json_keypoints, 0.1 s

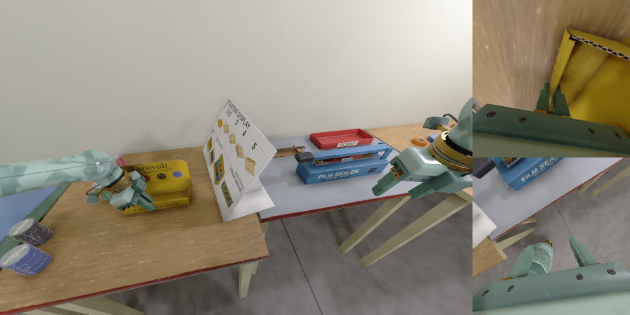R 368 -386 1072, 17 -3 -98, -17 -99 0, 70. L 490 274 887, 3 -35 -94, 99 13 -1, 8. Base. Camera 159 -5 1362, 77 -4 -64, -5 -100 0
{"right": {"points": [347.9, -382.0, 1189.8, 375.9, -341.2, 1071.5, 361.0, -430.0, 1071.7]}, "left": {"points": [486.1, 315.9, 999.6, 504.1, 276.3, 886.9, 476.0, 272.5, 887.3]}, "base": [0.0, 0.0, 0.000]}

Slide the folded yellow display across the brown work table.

{"right": {"points": [348.3, -382.4, 1189.7, 376.3, -341.6, 1071.4, 361.4, -430.3, 1071.5]}, "left": {"points": [525.5, 313.8, 999.7, 539.8, 273.7, 887.1, 519.9, 271.0, 887.3]}, "base": [0.1, -0.1, 0.000]}
